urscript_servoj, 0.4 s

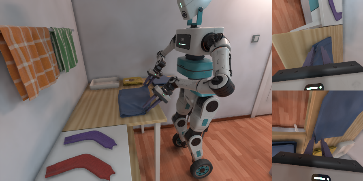R joints 23 55 -68 136 5 -96 161, 362 -267 817, 52 -26 -81, 85 9 51, 28. L joints 40 52 -84 123 -2 -67 -7, 471 175 823, 74 -8 -67, 67 -7 74, 28. Torso joints 397. Base. Camera 663 994 1322, -14 -91 -40, -98 18 -6
servoj([0.3958, 0.9558, -1.1920, 2.3712, 0.0804, -1.6733, 2.8080]) # right
rq_move(200) # right
servoj([0.7067, 0.9028, -1.4642, 2.1504, -0.0381, -1.1631, -0.1269]) # left
rq_move(199) # left
set_torso([0.397])
set_base([0.000, 0.000, 0.0000])

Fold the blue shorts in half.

servoj([0.3909, 0.9465, -1.1653, 2.4158, 0.1192, -1.7200, 2.7057]) # right
rq_move(190) # right
servoj([0.6795, 0.9469, -1.4472, 2.2428, -0.0253, -1.2141, -0.0811]) # left
rq_move(187) # left
set_torso([0.399])
